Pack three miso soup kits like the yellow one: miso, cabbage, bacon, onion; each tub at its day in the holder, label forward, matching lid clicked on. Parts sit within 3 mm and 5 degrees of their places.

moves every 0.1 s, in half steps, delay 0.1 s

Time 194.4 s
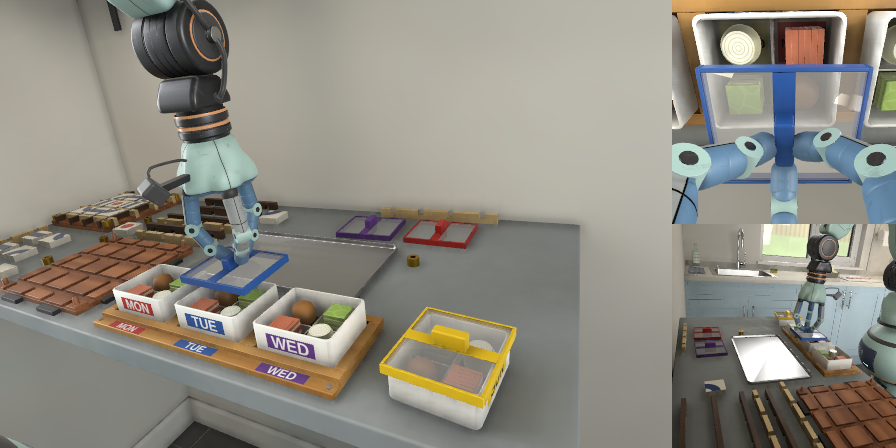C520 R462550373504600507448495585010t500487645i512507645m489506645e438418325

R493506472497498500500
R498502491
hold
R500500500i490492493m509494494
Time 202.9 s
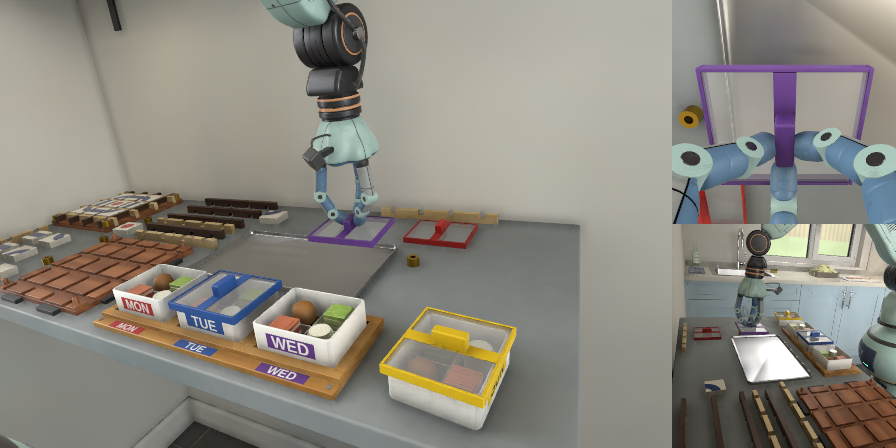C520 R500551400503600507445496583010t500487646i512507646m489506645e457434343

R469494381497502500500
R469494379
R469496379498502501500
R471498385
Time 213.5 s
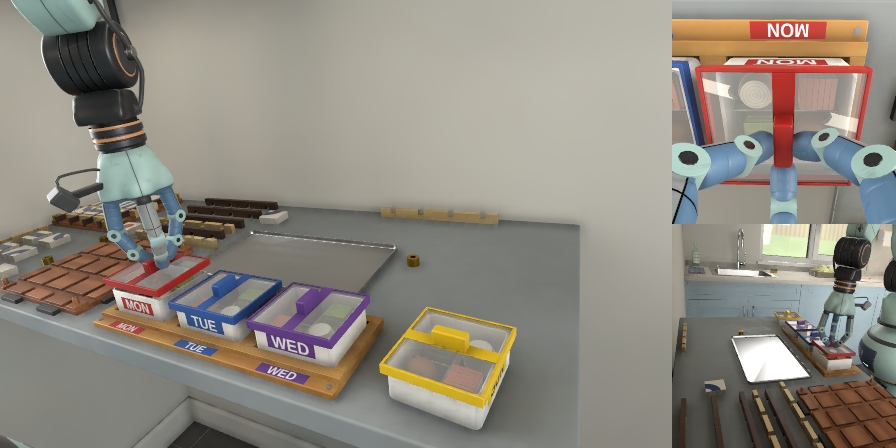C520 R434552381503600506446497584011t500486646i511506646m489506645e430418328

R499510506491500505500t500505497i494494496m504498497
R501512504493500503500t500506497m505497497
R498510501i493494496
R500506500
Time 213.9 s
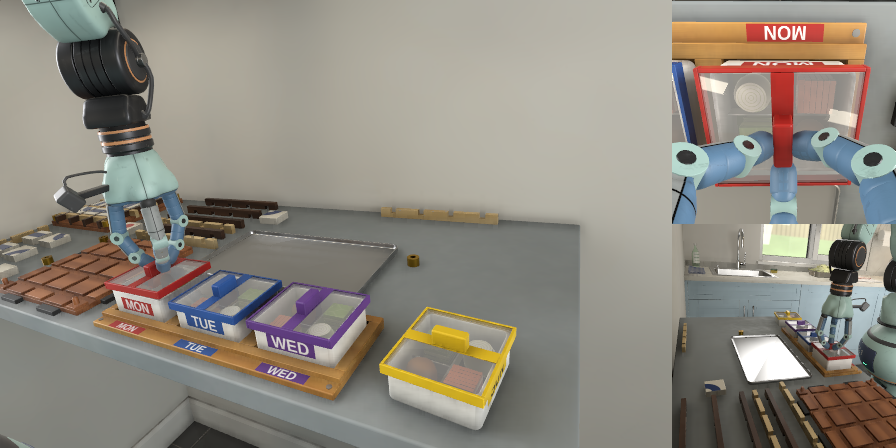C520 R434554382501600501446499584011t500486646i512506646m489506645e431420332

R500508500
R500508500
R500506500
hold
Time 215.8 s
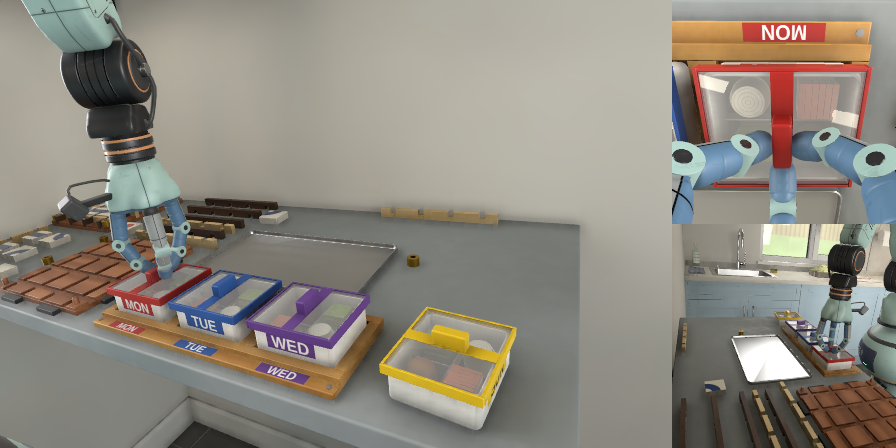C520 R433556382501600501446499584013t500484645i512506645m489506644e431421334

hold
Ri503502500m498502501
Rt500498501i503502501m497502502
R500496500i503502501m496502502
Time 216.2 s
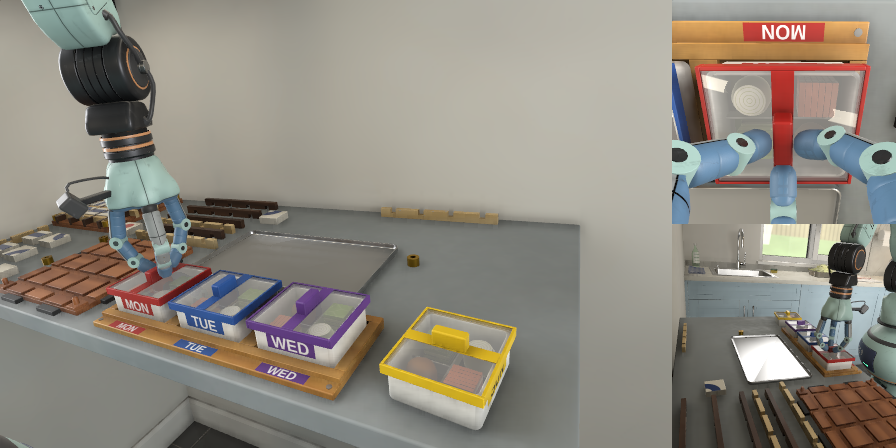C520 R433555382501600501446499584018t500482645i515508645m486508644e431420333

R499476498t500498501m497502501
R499454496t500492501i507504501m493504501
R497440484t500482501i516509501m484510501
R495434468498500501500
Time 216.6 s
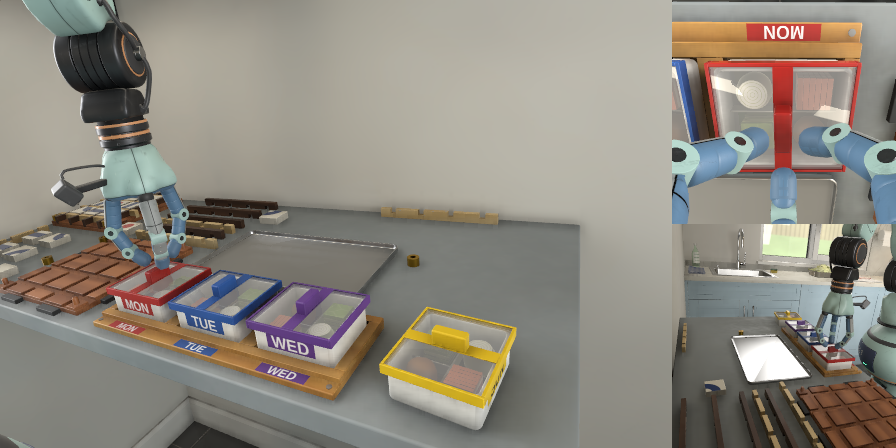C520 R433550382501600501446499584026t500479646i518510646m482510646e430418329

R491438448t500489500
R488446435
R489460439497500500500
R492472455
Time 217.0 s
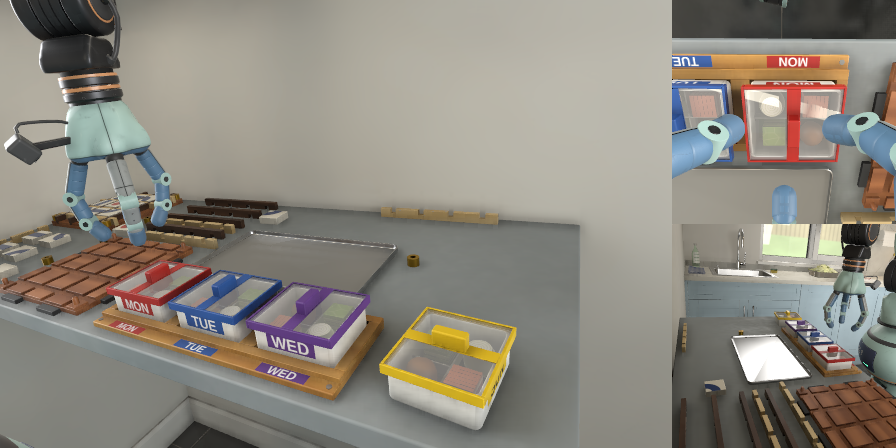C520 R432536371500600501446499584059t500462647i532518647m468519647e428413309

R497486477
R499498493498500501500
hold
hold
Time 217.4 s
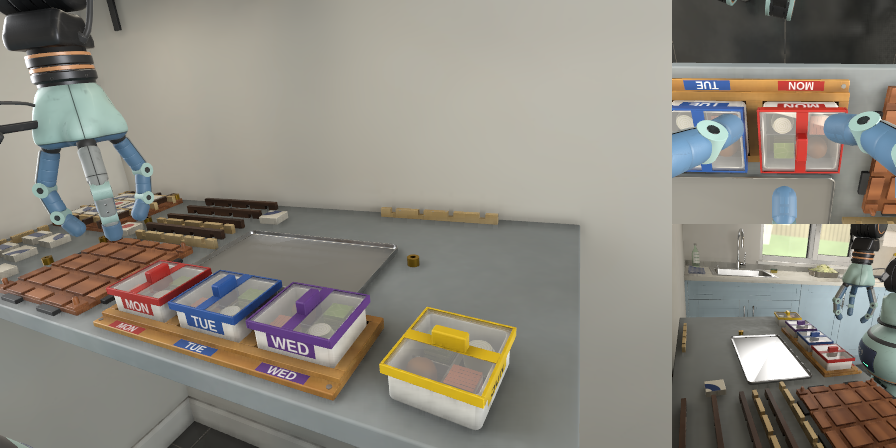C520 R431533365500600500446500584060t500462647i533519647m467519647e427412300

R500500500
hold
hold
hold
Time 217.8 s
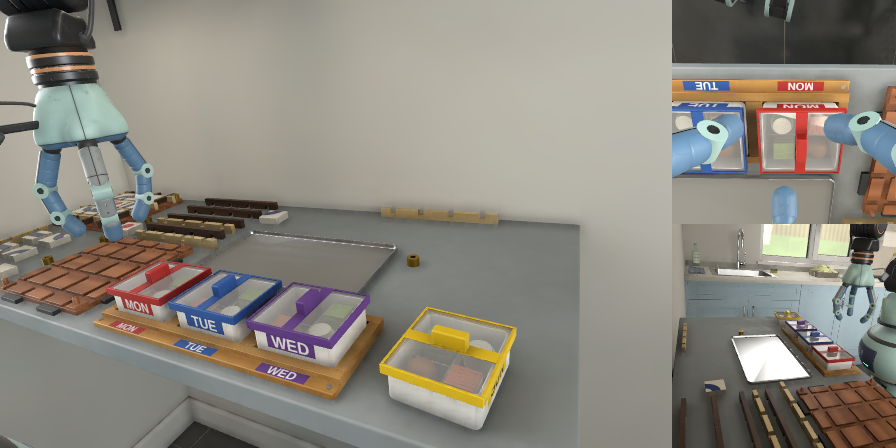C520 R431533365500600500446500584060t500462647i533519647m467519647e427412301

hold
hold
hold
hold
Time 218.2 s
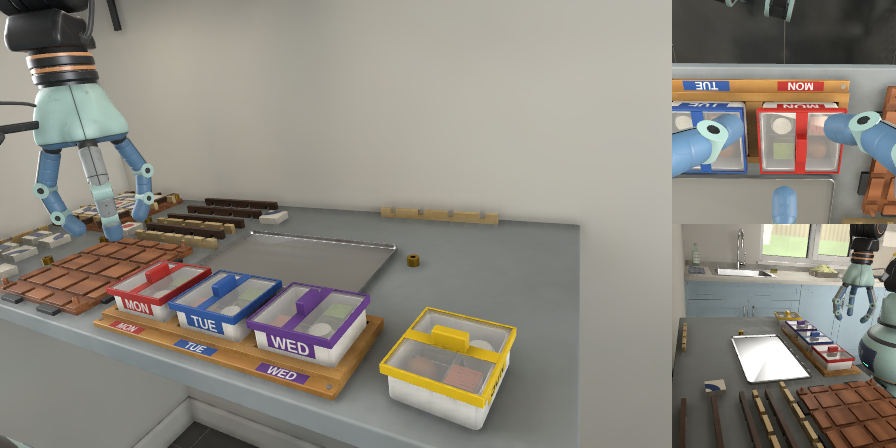C520 R431533365500600500446500584060t500462647i533519647m467519647e427412301

done
